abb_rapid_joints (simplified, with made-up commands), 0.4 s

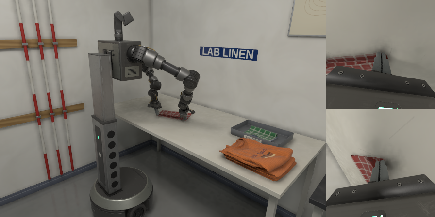R joints 60 44 -119 90 -2 -22 -2, 519 -259 24, 47 32 -82, -72 -40 -57, 2. L joints 69 -13 -130 84 -56 -30 -166, 391 -23 23, 23 1 -97, -7 100 -1, 1. Torso joints 904. Base. Camera -796 -1552 736, 60 73 -32, 77 -63 1
T_ROB_R: MoveAbsJ [60.1,43.5,-119.0,90.4,-1.8,-22.3,-1.7], v10, fine, tool0;
T_ROB_R: g_MoveTo 1.8;
T_ROB_L: MoveAbsJ [69.3,-13.4,-130.3,83.8,-56.0,-29.8,-165.8], v10, fine, tool0;
T_ROB_L: g_MoveTo 1.3;
Set_torso [904.0];
Set_base [0.0,0.0,0.0];

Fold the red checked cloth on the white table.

T_ROB_R: MoveAbsJ [60.5,43.6,-118.9,90.6,-2.1,-22.4,-1.5], v10, fine, tool0;
T_ROB_R: g_MoveTo 0.0;
T_ROB_L: MoveAbsJ [69.7,-13.1,-130.2,84.4,-56.2,-29.7,-165.6], v10, fine, tool0;
T_ROB_L: g_MoveTo 0.0;
